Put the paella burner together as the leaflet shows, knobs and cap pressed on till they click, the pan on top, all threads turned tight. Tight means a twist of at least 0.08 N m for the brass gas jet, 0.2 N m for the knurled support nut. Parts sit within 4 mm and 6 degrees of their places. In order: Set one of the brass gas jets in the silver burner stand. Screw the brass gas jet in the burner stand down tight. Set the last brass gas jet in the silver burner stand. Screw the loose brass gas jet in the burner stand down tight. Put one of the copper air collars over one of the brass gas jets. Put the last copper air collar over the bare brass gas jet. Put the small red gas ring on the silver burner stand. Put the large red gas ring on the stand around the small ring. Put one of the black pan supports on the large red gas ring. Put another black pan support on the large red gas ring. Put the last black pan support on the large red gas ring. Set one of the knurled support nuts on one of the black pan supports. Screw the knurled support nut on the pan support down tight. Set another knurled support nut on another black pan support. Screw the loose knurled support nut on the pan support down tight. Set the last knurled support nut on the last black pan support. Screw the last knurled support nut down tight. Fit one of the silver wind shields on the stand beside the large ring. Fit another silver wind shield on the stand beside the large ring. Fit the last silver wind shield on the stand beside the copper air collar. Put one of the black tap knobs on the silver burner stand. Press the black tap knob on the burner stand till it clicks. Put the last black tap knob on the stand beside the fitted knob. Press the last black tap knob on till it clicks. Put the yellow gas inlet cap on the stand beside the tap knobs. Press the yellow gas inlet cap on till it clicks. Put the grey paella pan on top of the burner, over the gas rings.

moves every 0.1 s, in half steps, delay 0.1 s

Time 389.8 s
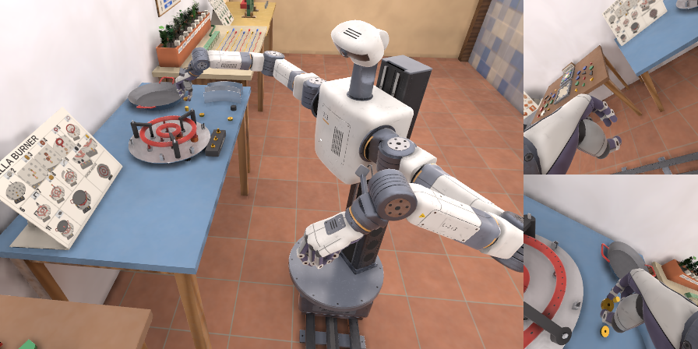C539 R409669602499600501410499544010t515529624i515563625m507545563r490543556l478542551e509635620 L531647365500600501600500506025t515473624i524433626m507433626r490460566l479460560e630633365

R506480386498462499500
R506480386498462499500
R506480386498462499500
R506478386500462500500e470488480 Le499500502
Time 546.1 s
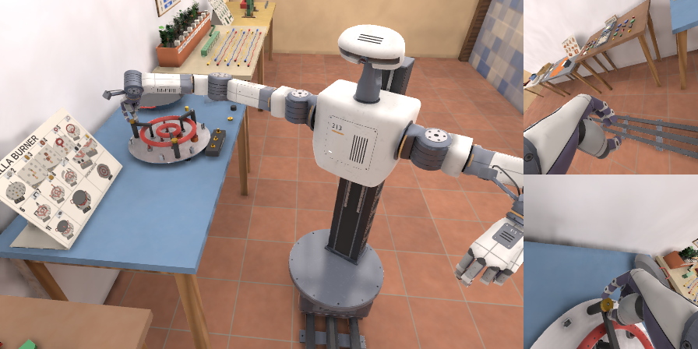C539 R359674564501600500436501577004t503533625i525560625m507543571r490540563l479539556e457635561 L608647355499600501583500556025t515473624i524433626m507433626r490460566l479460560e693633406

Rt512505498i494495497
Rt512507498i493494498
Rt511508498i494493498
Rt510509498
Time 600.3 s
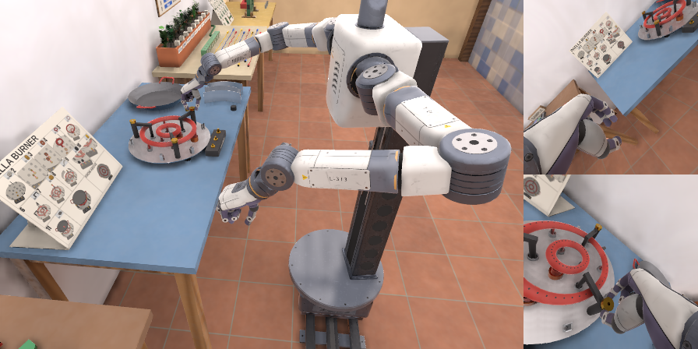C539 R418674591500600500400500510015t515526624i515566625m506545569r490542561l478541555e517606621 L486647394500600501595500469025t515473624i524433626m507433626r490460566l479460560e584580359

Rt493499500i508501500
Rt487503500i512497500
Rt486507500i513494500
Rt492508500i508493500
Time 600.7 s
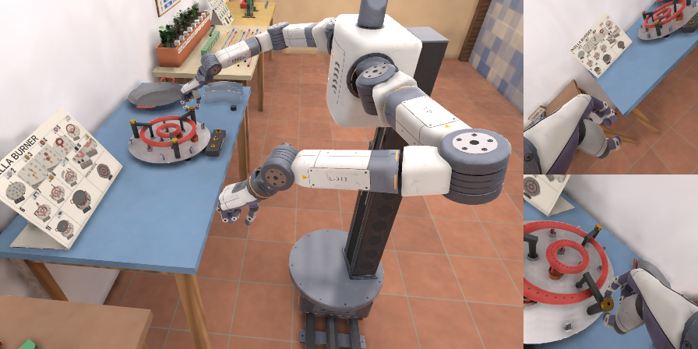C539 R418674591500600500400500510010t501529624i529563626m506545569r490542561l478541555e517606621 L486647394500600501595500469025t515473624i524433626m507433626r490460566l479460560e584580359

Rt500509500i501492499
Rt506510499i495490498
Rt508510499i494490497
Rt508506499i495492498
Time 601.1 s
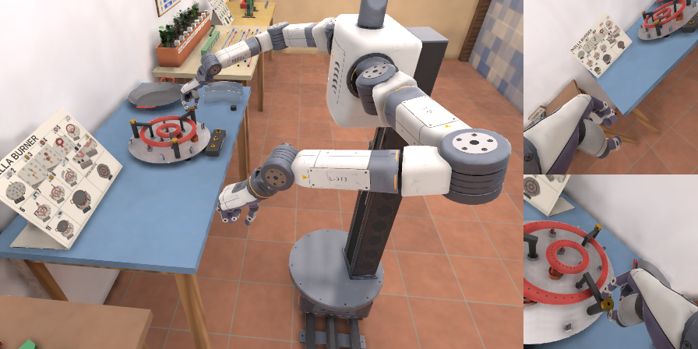C539 R418674591500600500400500510002t502535624i528559625m506545569r490542561l478541555e517606621 L486647394500600501595500469025t515473624i524433626m507433626r490460566l479460560e584580359

Rt509506499i496493497
Ri495493497
Rt510506498i494493497
Rt511506498i494493497
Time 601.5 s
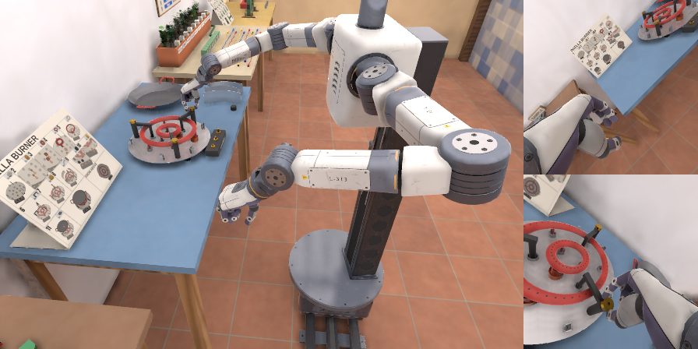C539 R418674591500600500400500510005t505533624i525560626m506545569r490542561l478541555e517606621 L486647394500600501595500469025t515473624i524433626m507433626r490460566l479460560e584580359

Rt511507498i494493497
Rt511508498i495492497
Rt510510497i496491497
Ri497490497
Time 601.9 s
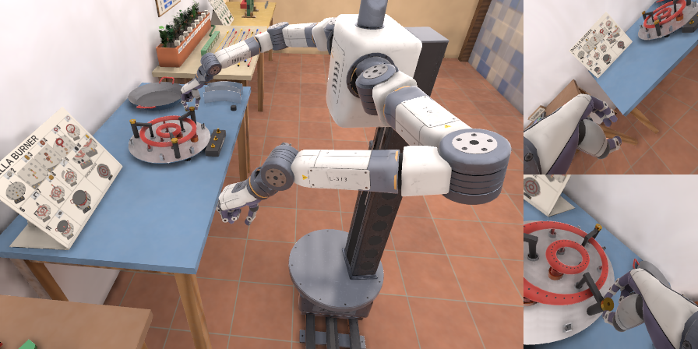C539 R418674591500600500400500510010t513529624i518563626m506545569r490542561l478541555e517606621 L486647394500600501595500469025t515473624i524433626m507433626r490460566l479460560e584580359

Rt503499499i497501499
Rt502496500i499504500
Rt500496500
Rt495498500i505502500
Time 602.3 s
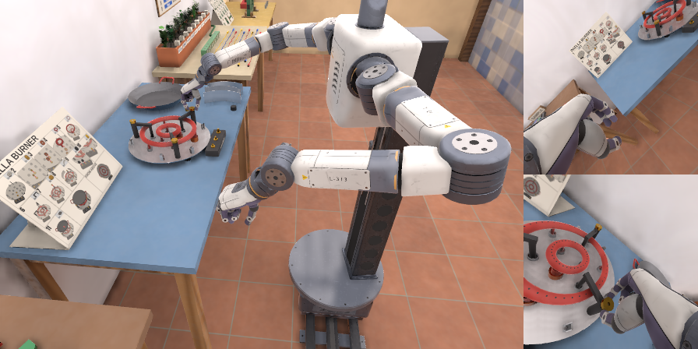C539 R418674591500600500400500510016t516525624i516567625m506545569r490542561l478541555e517606621 L486647394500600501595500469025t515473624i524433626m507433626r490460566l479460560e584580359

Rt489502500i511499500
Rt486505500i514495500
Rt489507500i510493500
Rt496508499i503492499
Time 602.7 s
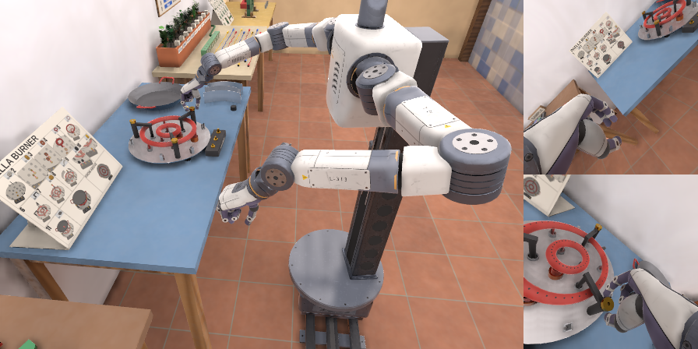C539 R418674591500600500400500510008t501530624i530562626m506545569r490542561l478541555e517606621 L486647394500600501595500469025t515473624i524433626m507433626r490460566l479460560e584580359

Rt503510499i497491498
Rt508511499i495490498
Rt509507500i495492498
hold
Rt509506499i495493497
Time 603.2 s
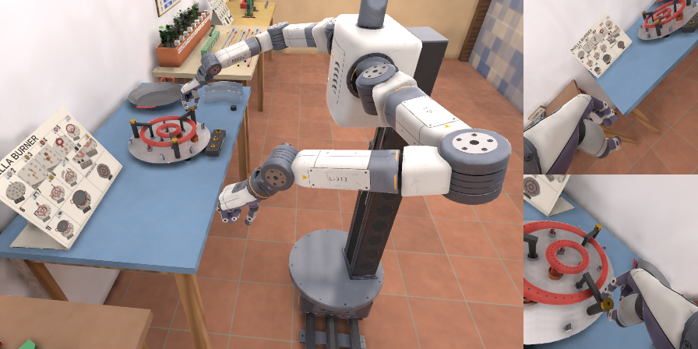C539 R418673591499600500400500510003t503534624i528559626m506545569r490542561l478541555e517606621 L486647394500600501595500469025t515473624i524433626m507433626r490460566l479460560e584580359

Rt509506498i494493497
Rt511506498i494493497
Rt511507498i493493497
Rt511508497
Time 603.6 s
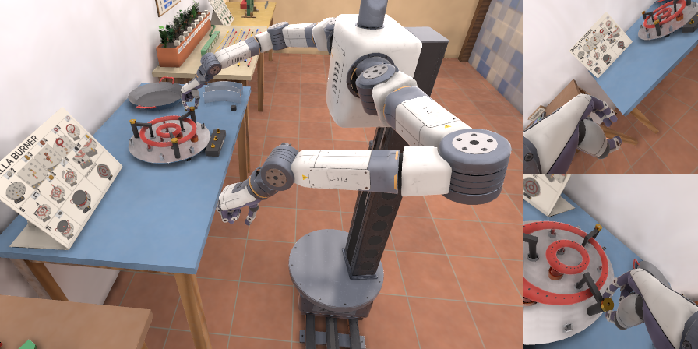C539 R418673591499600500400500510007t506531624i523561626m506545569r490542561l478541555e517606621 L486647394500600501595500469025t515473624i524433626m507433626r490460566l479460560e584580359

Rt511509497i495491497
Ri497490497
Rt504500500i497500500
Rt502497499i498503499
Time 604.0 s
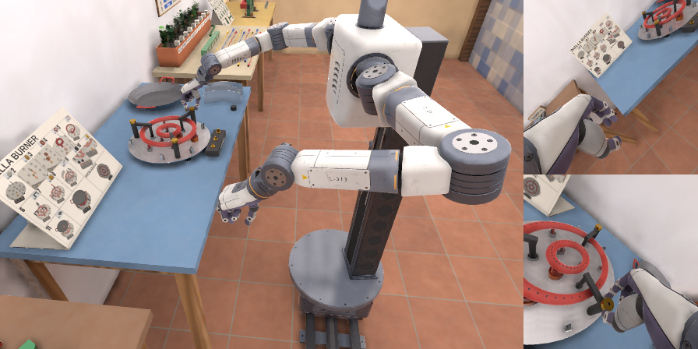C539 R418674591500600500400500510011t515529624i516564626m506545569r490542561l478541555e517606621 L486647394500600501595500469025t515473624i524433626m507433626r490460566l479460560e584580359

Rt501496499i499504499
Rt498497499i503503499
Rt491500500i509500500
Rt486504500i513496500
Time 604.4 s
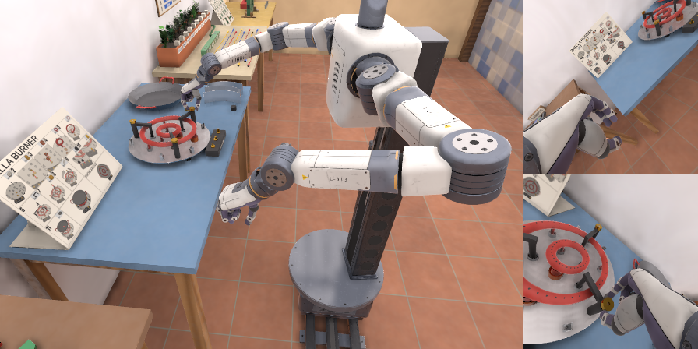C539 R418674591500600500400500510016t513525623i519567625m506545569r490542561l478541555e517606621 L486647394500600501595500469025t515473624i524433626m507433626r490460566l479460560e584580359

Rt486507500i512493500
Rt493508500i506493500
Rt501509500i499492499
Rt507510500i495490498
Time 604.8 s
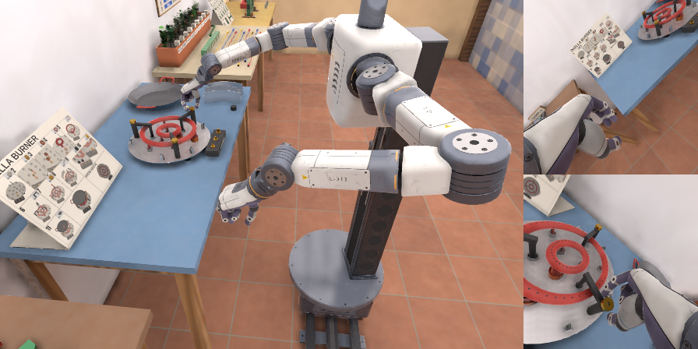C539 R418674591500600500400500510006t500532624i530560625m506545569r490542561l478541555e517606621 L486647394500600501595500469025t515473624i524433626m507433626r490460566l479460560e584580359

Rt508509499i495490497
Rt509506500i496493498
Rt509506499i495493498
Rt509505498i494493497
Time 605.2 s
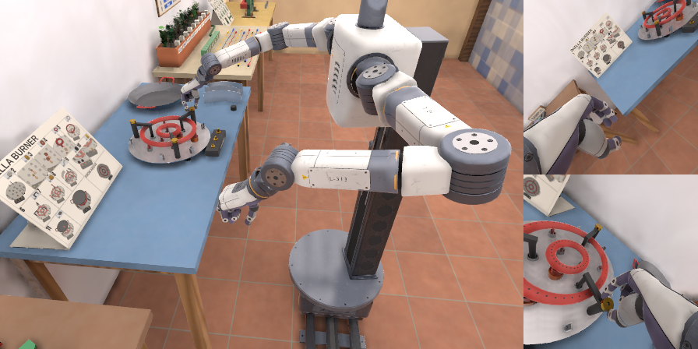C539 R418673591500600500400500510003t503534624i527559626m506545569r490542561l478541555e517606621 L486647394500600501595500469025t515473624i524433626m507433626r490460566l479460560e584580359

Rt510505498i494493497
R500502500t511506498i494493497
Rt511508498i494492497
Rt511509498i495492497
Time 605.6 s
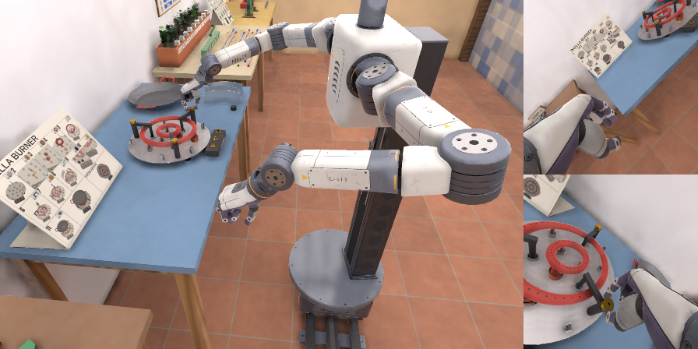C539 R418674591499600500400499510010t510530624i520563626m506545569r490542561l478541555e517606621 L486647394500600501595500469025t515473624i524433626m507433626r490460566l479460560e584580359

Rt510510497i496491497
hold
Rt503498499i498502499
Rt501496500i499504500
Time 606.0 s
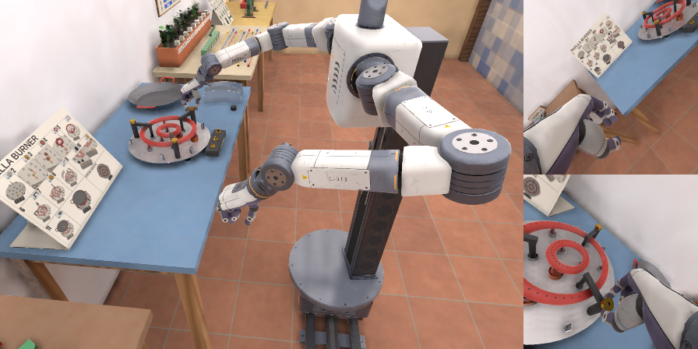C539 R418674591500600500400500510011t515528624i516564625m506545569r490542561l478541555e517606621 L486647394500600501595500469025t515473624i524433626m507433626r490460566l479460560e584580359

Rt499496500i501504500
Rt494498500i506502500
Rt488502500i512498500
Rt486506500i514494500
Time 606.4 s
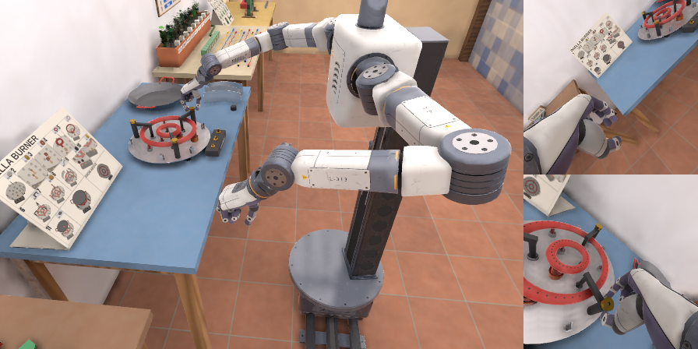C539 R418674591500600500400500510016t510525624i522567625m506545569r490542561l478541555e517606621 L486647394500600501595500469025t515473624i524433626m507433626r490460566l479460560e584580359

Rt490508500i509493500
Rt498509500i502492499
Rt505510499i496490498
Rt508510498i494489497
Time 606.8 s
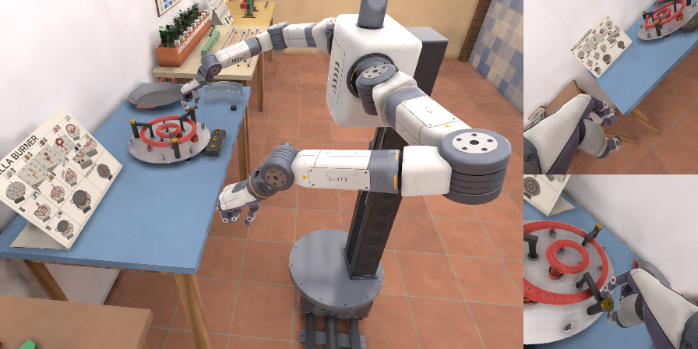C539 R418674591500600500400500510003t502534624i530558625m506545569r490542561l478541555e517606621 L486647394500600501595500469025t515473624i524433626m507433626r490460566l479460560e584580359

Rt509506499i495492498
hold
Rt509506499i495493497
Rt510506499i494494497
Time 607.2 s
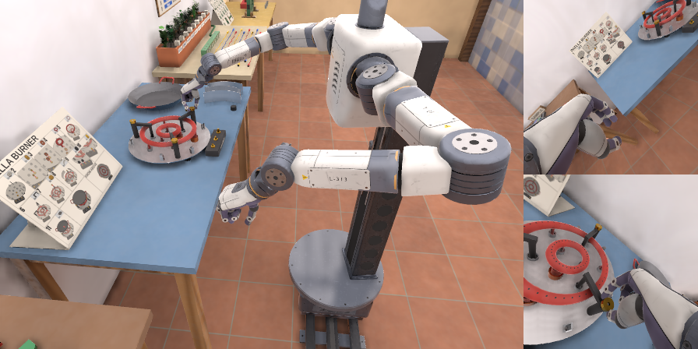C539 R418674591499600500400500510004t504533624i527559626m506545569r490542561l478541555e517606621 L486647394500600501595500469025t515473624i524433626m507433626r490460566l479460560e584580359

Rt511506498i493494497
R500500500501500498500t511507498i493493497
Rt511508497i494492497
Rt510510497i496491497
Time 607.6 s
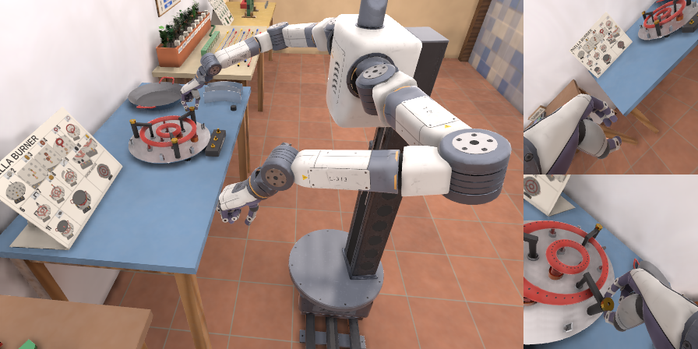C539 R418674591500600500400500510010t510529624i519563626m506545569r490542561l478541555e517606621 L486647394500600501595500469025t515473624i524433626m507433626r490460566l479460560e584580359

Ri497490497
Rt503500500i497501500
Rt502497500i499504500
Rt500496500i500504500
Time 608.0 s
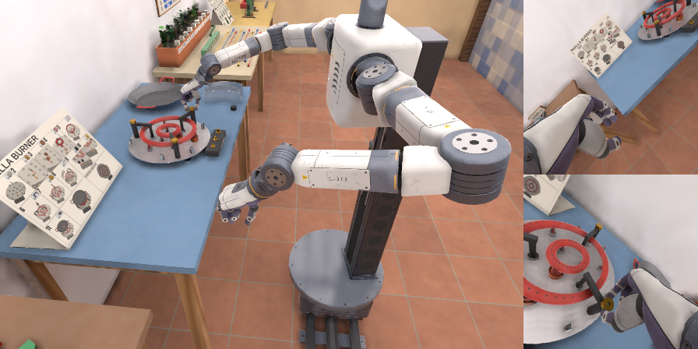C539 R418674591500600500400500510013t515527624i515565626m506545569r490542561l478541555e517606621 L486647394500600501595500469025t515473624i524433626m507433626r490460566l479460560e584580359

Rt496497499i504502499
Rt490501500i510499500
Rt486505500i513496500
Rt488507500i512494500
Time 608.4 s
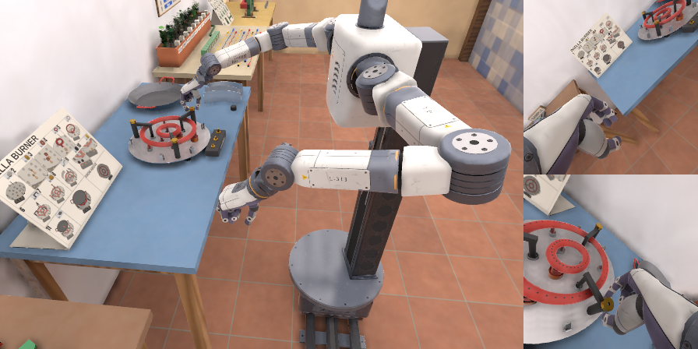C539 R418674591500600500400500510012t504528624i527565626m506545569r490542561l478541555e517606621 L486647394500600501595500469025t515473624i524433626m507433626r490460566l479460560e584580359

Rt495508499i505493499
Rt502509499i498491498
Rt507510499i494489498
Rt509507500i495492498
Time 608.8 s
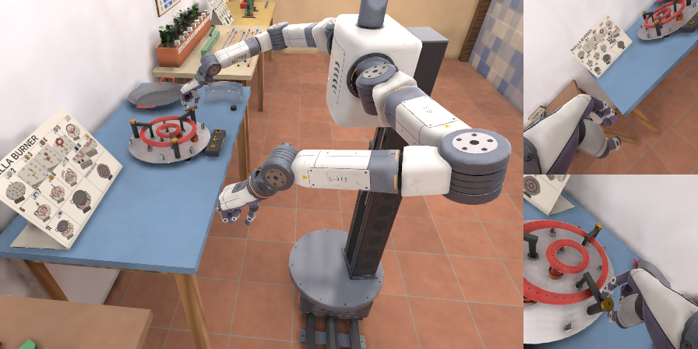C539 R418674591500600500400500510003t502534624i528558625m506545569r490542561l478541555e517606621 L486647394500600501595500469025t515473624i524433626m507433626r490460566l479460560e584580359

hold
Rt509506499i496493497
Rt509506498i494494497
Rt511506498i494494497
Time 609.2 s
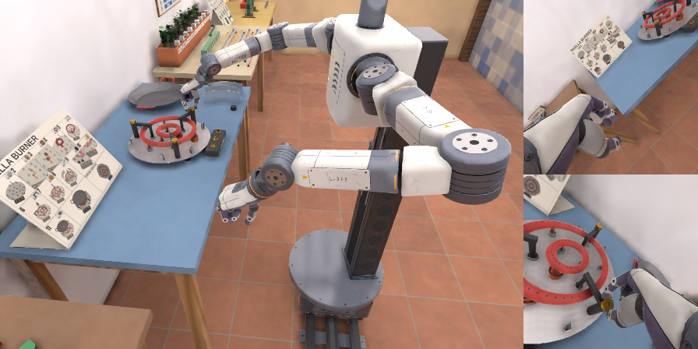C539 R418674591500600500400500510006t505532624i525560625m506545569r490542561l478541555e517606621 L486647394500600501595500469025t515473624i524433626m507433626r490460566l479460560e584580359

Rt511507498i493493497
Rt511508498i494492497
Rt511509497i495491497
Ri497491497
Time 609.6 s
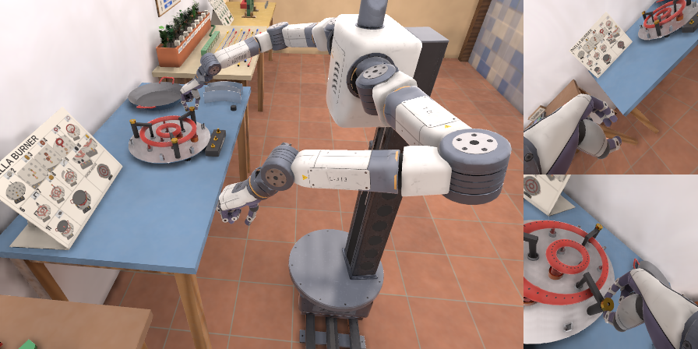C539 R418674591500600500400500510010t511529624i518563625m506545569r490542561l478541555e517606621 L486647394500600501595500469025t515473624i524433626m507433626r490460566l479460560e584580359

Rt505500500i497500500
Rt502498500i498503500
Rt501496500i499504500
Rt498497499i502503499
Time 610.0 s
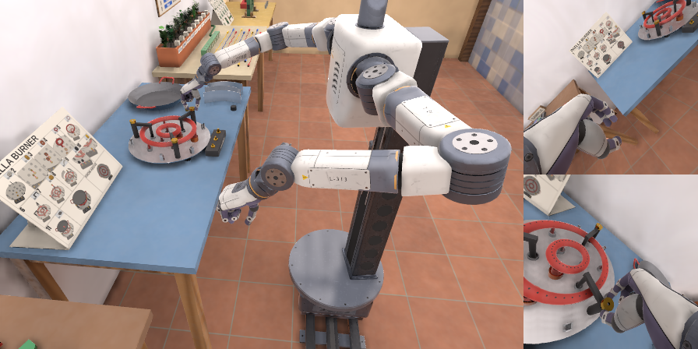C539 R418674591500600500400500510015t516526624i515566625m506545569r490542561l478541555e517606621 L486647394500600501595500469025t515473624i524433626m507433626r490460566l479460560e584580359

Rt493499500i508501500
Rt487503500i512497500
Rt486507500i513494500
Rt492508500i508493500
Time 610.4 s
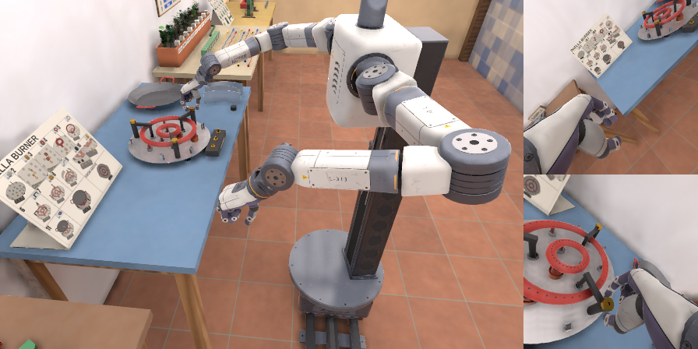C539 R418674591500600500400500510012t503528624i527564625m506545569r490542561l478541555e517606621 L486647394500600501595500469025t515473624i524433626m507433626r490460566l479460560e584580359

Rt500509499i501492499
Rt506510499i495490498
Rt508510498i494490497
Rt508506500i495493498
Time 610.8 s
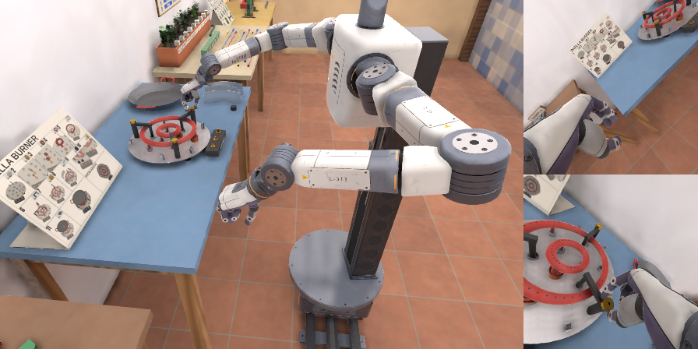C539 R418674591500600500400500510002t503535624i528558625m506545569r490542561l478541555e517606621 L486647394500600501595500469025t515473624i524433626m507433626r490460566l479460560e584580359

hold
Rt509506499i495493498
Rt510506498i494493497
Rt511506498i494493497
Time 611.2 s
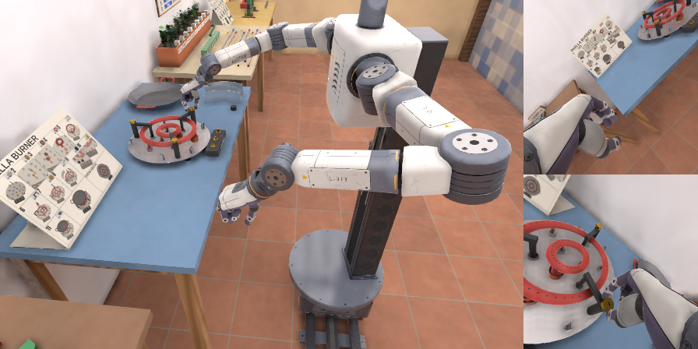C539 R418674591500600500400500510005t505533624i525560626m506545569r490542561l478541555e517606621 L486647394500600501595500469025t515473624i524433626m507433626r490460566l479460560e584580359

Rt512507498i494493497
Rt511509497i495492497
Rt510510497i495491497
hold
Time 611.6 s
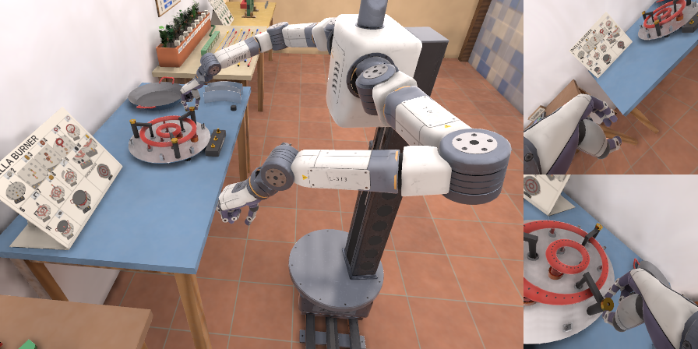C539 R418674591500600500400500510011t514529624i516563626m506545569r490542561l478541555e517606621 L486647394500600501595500469025t515473624i524433626m507433626r490460566l479460560e584580359

Rt503499499i497501499
Rt502496499i500504499
Rt500496500i501504500
Rt495498500i505502500
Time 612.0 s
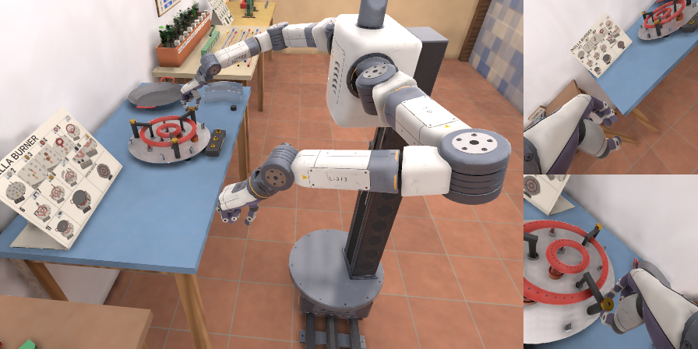C539 R418674591500600500400500510016t516525624i516567625m506545569r490542561l478541555e517606621 L486647394500600501595500469025t515473624i524433626m507433626r490460566l479460560e584580359

Rt489502500i511499500
Rt486506500i514495500
Rt489508500i510493500
Rt496508500i503492500
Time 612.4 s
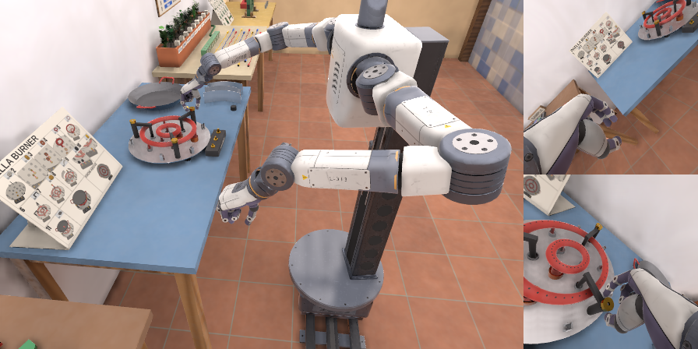C539 R418674591500600500400500510010t502530624i530563625m506545569r490542561l478541555e517606621 L486647394500600501595500469025t515473624i524433626m507433626r490460566l479460560e584580359

Rt504509499i497491498
Rt507510499i494490498
Rt509507500
Ri495493498
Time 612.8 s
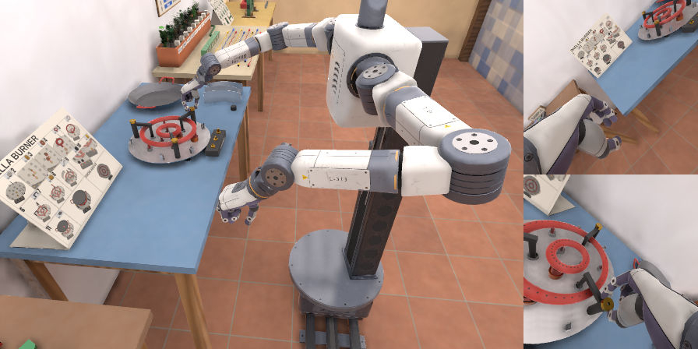C539 R418674591500600500400500510003t503534624i528559626m506545569r490542561l478541555e517606621 L486647394500600501595500469025t515473624i524433626m507433626r490460566l479460560e584580359

Rt509506499
Rt510506498i495493497
Rt511506498i494493497
Rt511507497i493493496
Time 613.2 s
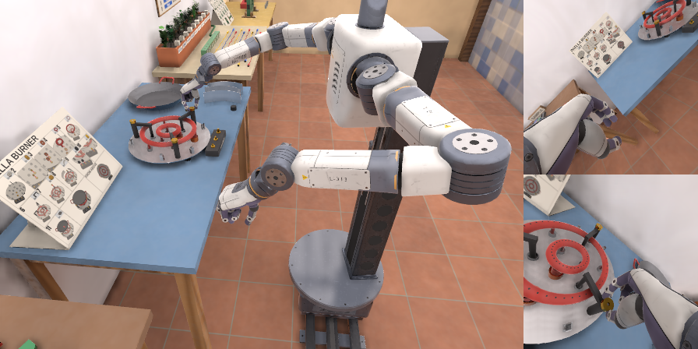C539 R418674591500600500400500510007t506531624i524561626m506545569r490542561l478541555e517606621 L486647394500600501595500469025t515473624i524433626m507433626r490460566l479460560e584580359

Rt511508497i494492496
Rt510509497i495491497
Rt509510497
Rt504500500i497500500
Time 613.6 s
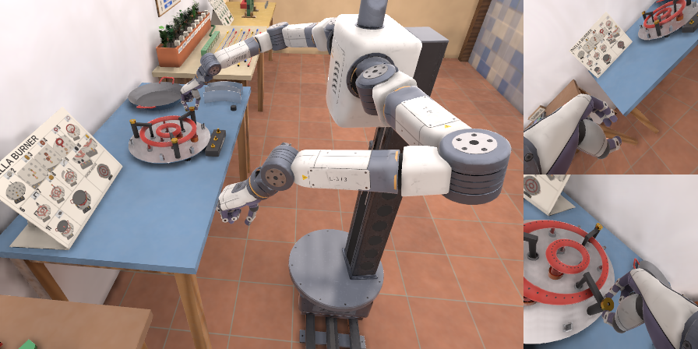C539 R418674591500600500400500510011t515529624i516564626m506545569r490542561l478541555e517606621 L486647394500600501595500469025t515473624i524433626m507433626r490460566l479460560e584580359

Rt502497500i498503500
Rt501496500i499504500
Rt497497500i503503500
Rt491500500i509500500
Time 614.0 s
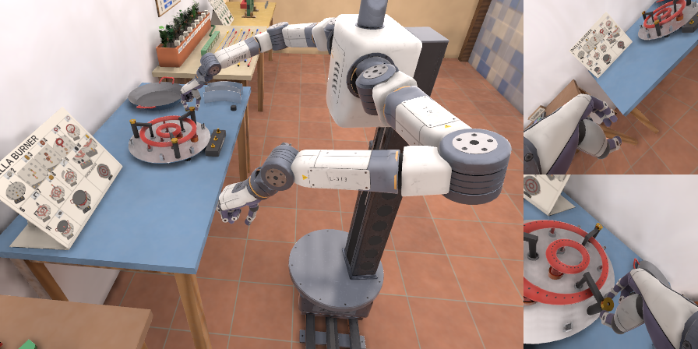C539 R418674591500600500400500510016t514525624i517567626m506545569r490542561l478541555e517606621 L486647394500600501595500469025t515473624i524433626m507433626r490460566l479460560e584580359

Rt486504500i513496500
Rt487507500i513494500
Rt493508500i506493499
Rt501509499i499492498
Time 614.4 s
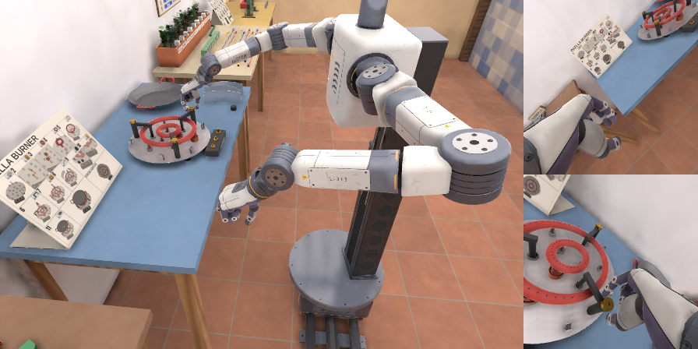C539 R418674591500600500400500510006t500532624i530560625m506545569r490542561l478541555e517606621 L486647394500600501595500469025t515473624i524433626m507433626r490460566l479460560e584580359

Rt507510499i495490498
Rt508510499i495490498
Rt509506499i496493498
Ri496493497
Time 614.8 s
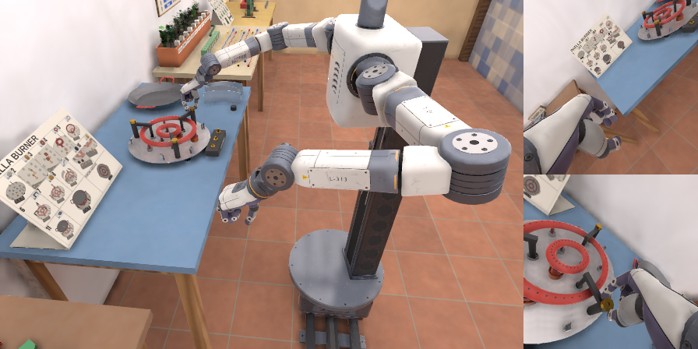C539 R418674591500600500400500510003t503534624i528558626m506545569r490542561l478541555e517606621 L486647394500600501595500469025t515473624i524433626m507433626r490460566l479460560e584580359

Rt509505499i494494497
Rt510506498i494494497
Rt511506498i493494497
Rt511508498i494493497
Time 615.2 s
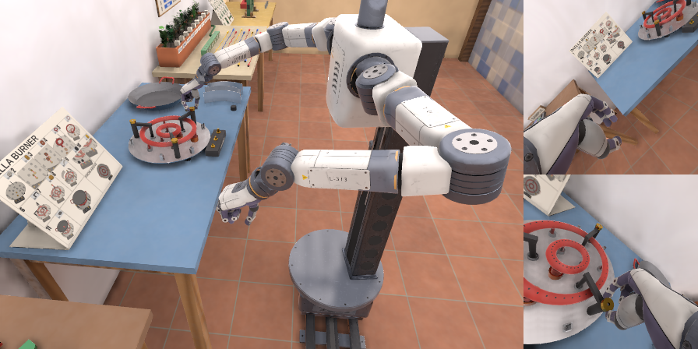C539 R418674591500600500400500510008t508530624i522562625m506545569r490542561l478541555e517606621 L486647394500600501595500469025t515473624i524433626m507433626r490460566l479460560e584580359

Rt511509497i495492497
Rt510510497i496491497
hold
Rt503498500i498502500
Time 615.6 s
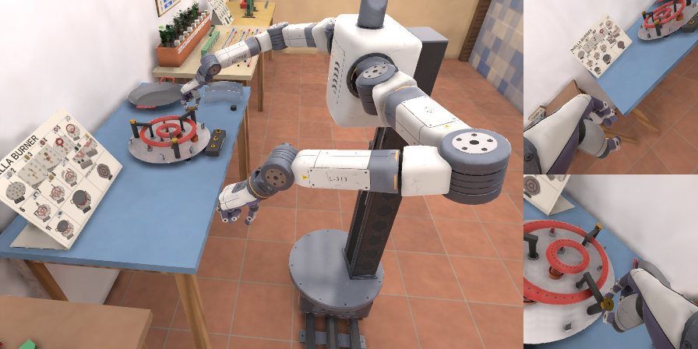C539 R418674591500600500400500510011t515529624i516563625m506545569r490542561l478541555e517606621 L486647394500600501595500469025t515473624i524433626m507433626r490460566l479460560e584580359

Rt501496500i499504500
Rt499496500i501504500
Rt494498500i507502500
Rt488502500i512498500
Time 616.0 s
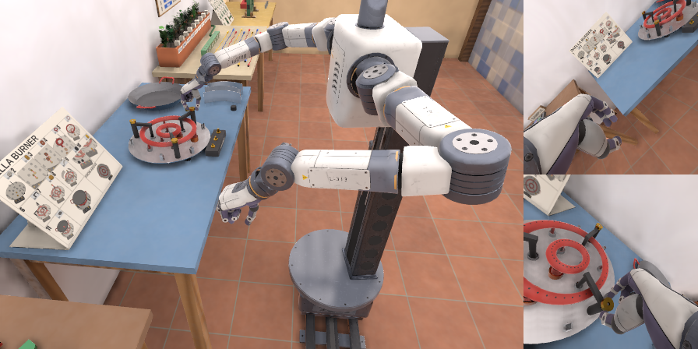C539 R418674591500600500400500510016t514525624i517567625m506545569r490542561l478541555e517606621 L486647394500600501595500469025t515473624i524433626m507433626r490460566l479460560e584580359

Rt486506500i514494500
Rt490508500i509493500
Rt498509499i502492499
Rt505510499i496490498
